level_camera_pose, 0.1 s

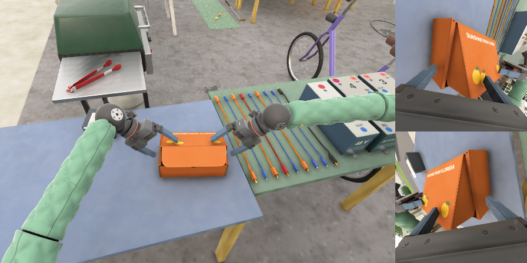R 127 643 505, -71 71 -4, 71 71 3, 110. L -91 644 494, 71 70 4, 70 -71 4, 110. Base. Camera 759, 4 75 66, 100 -5 0
R532661376429571496571571503110 L477661373571570504570429504110 B500500500

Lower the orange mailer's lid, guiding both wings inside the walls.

R532661377429570496570571504110 L476657373566575504575434504110
